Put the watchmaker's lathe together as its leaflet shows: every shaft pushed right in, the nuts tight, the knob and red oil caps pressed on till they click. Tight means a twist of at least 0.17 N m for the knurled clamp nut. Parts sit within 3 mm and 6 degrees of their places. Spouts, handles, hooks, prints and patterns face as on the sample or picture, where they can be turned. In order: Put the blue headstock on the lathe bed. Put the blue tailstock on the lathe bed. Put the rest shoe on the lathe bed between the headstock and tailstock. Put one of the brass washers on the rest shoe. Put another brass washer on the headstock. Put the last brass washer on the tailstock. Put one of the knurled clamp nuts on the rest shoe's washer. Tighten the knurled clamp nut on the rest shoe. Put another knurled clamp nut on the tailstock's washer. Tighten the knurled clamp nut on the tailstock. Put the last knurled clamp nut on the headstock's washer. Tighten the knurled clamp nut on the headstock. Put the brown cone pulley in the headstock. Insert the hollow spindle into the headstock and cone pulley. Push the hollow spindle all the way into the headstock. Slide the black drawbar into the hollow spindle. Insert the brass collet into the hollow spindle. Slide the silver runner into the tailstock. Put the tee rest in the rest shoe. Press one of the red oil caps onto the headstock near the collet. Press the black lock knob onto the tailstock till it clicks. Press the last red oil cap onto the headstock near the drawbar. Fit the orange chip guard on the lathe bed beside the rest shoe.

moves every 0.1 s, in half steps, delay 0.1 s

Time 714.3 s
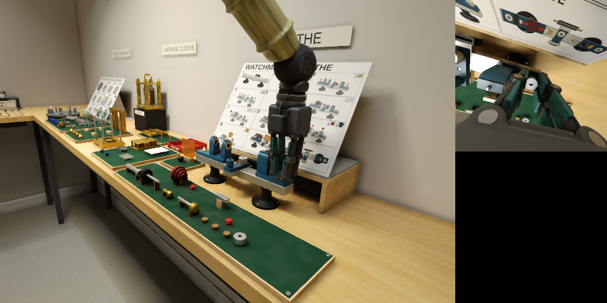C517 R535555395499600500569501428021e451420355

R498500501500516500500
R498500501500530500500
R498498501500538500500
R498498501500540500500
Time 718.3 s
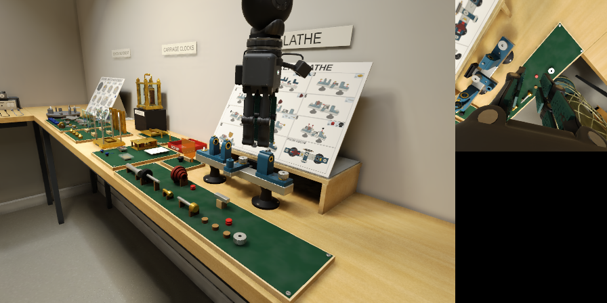C517 R515530376500600500463500407030e435394336

R482490484e487486487
R490494490e491494495
R495498494e495498497
Re499500498
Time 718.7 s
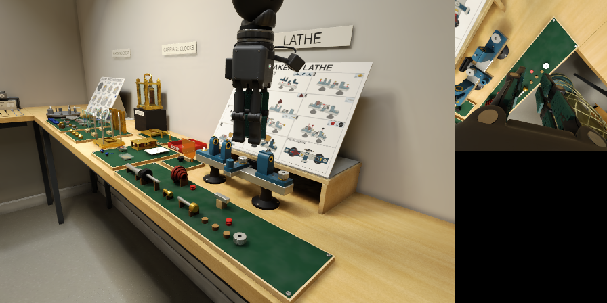C517 R511529372500600500463500407030e432390332

hold
hold
hold
R518498513507500489500
R542494527514500479500
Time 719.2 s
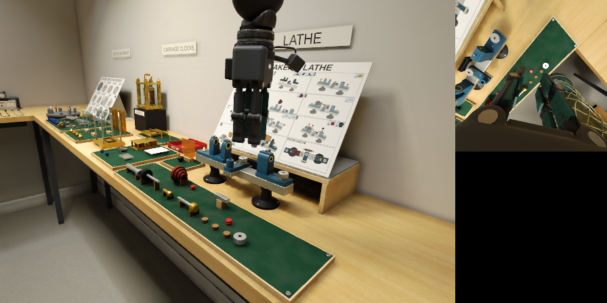C517 R511529372499600500463500407030e432390332

R567486539519498467500e502496496
R586478549525498454500e502496496
R593466549526500449500e496500501
R593454543524502447500e493502503
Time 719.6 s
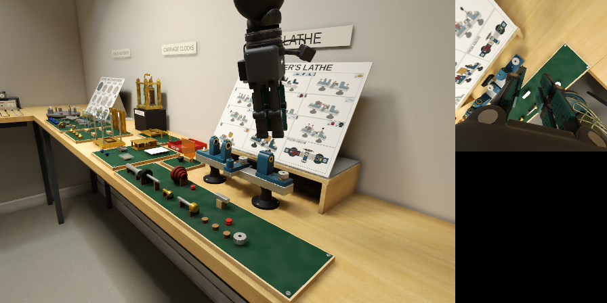C517 R525526380523596514467521408030e432389332

R590442536523502446500e494500502
R587434528522504444500
R582424519519506444500e505496491
R576418508515508445500e519490479
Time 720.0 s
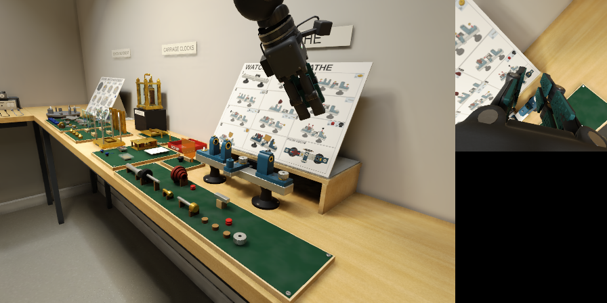C517 R545514388558577527478547414030e431389332

R565422494510512448500e521490478
R552432479503514456500e513496487
R536456468496516470500e492504509
R517478471495516484500e480510523
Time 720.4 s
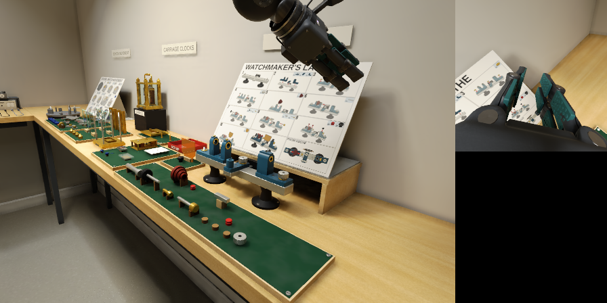C517 R560498387583549526491558419030e434388329

R504492486e484508518
hold
hold
hold
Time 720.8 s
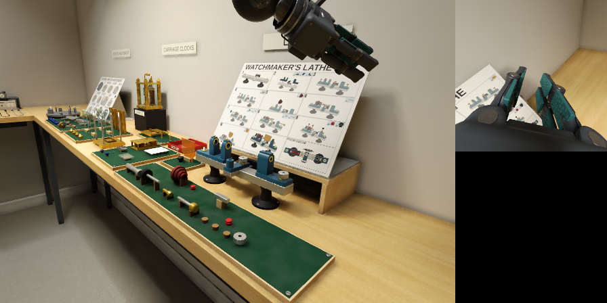C517 R562495383588543519490557418030e432389332

hold
Re510496490
Re522490477
Re530488471
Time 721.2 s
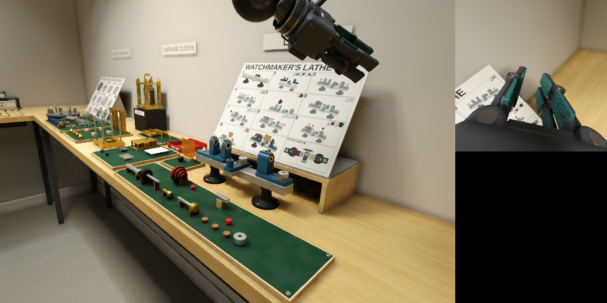C517 R562496383588543519490557418030e432389331

Re532488469
R501502492498502501500e527492473
R505504481494506502500e512498490
R508508465490510503500e488506514
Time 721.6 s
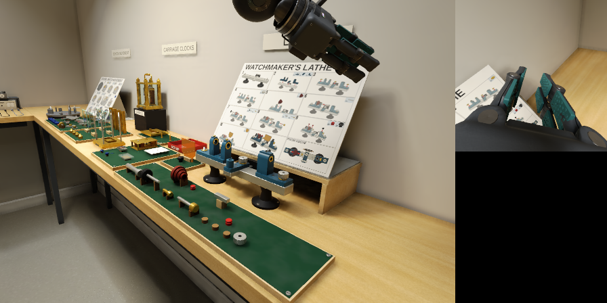C517 R562496382588543518489556418030e438387325

R506514457487514506500e480510523
R501518453486516508500e493504511
R498518453486514511500e500500503
R495522453487514513500e503500500
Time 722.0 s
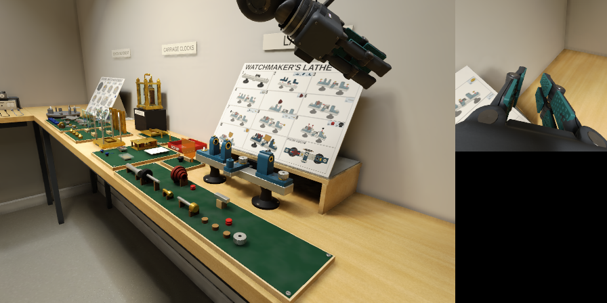C517 R563499374587548505479548415030e437388327

R491526456487514516500
R487526462487512516500
R484528464487510518500
R481532467489508522500
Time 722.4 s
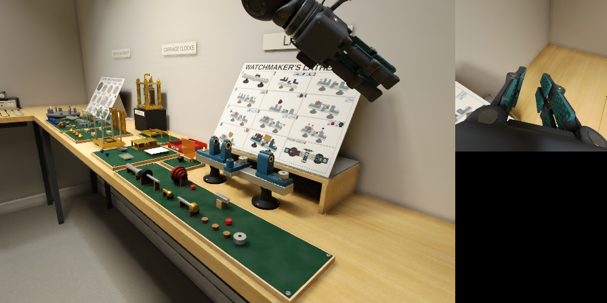C517 R562504364581558492466536413030e439387326

R479532471493506523500
R474532477493506523500
R466532486494504525500
R462532494496500527500
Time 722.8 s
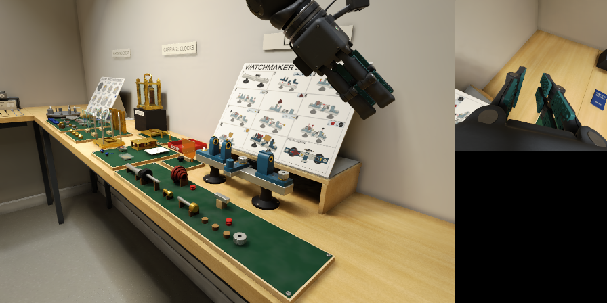C517 R557511357570570484456524413030e450385315

R462532497498500527500
R461532503501498527500
R459530510503496526500
R457526517506494526500
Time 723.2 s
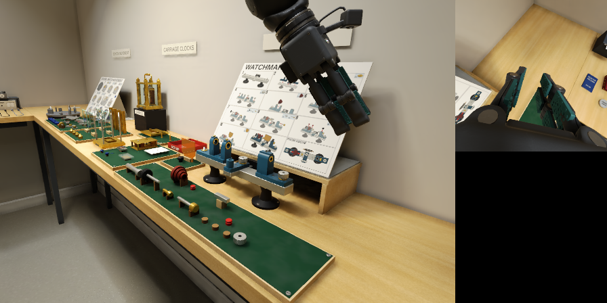C517 R548518357555582483453513413030e461385303

R458524521507492525500e559514440
R460522524509492524500
R461520528512490524500
R461518534514488524500
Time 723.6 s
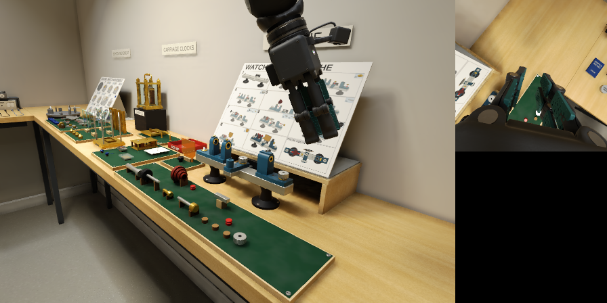C517 R539524361539591490456509411030e473388292

R460514537516488523500
R455512533516488523500
R448510528513490526500
R456512515507494525500
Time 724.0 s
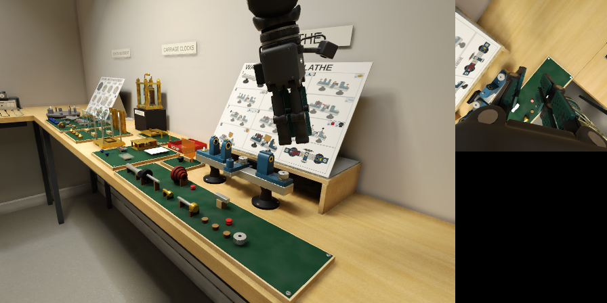C517 R529527369523597503462512408030e484393281

R470516501499500521500
R481520492494502518500
R484518490491504517500
R488512492493504513500
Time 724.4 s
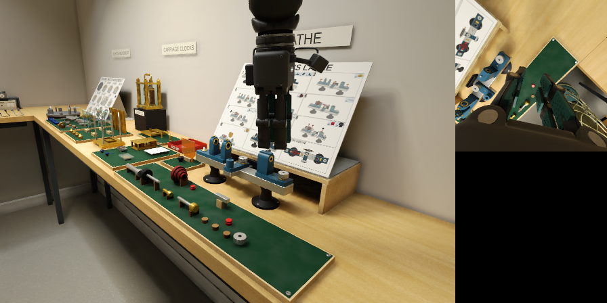C517 R522530370507600504462506408030e492399276

R491508495496502508500
R493504498498500504500
R497500500498500501500
hold
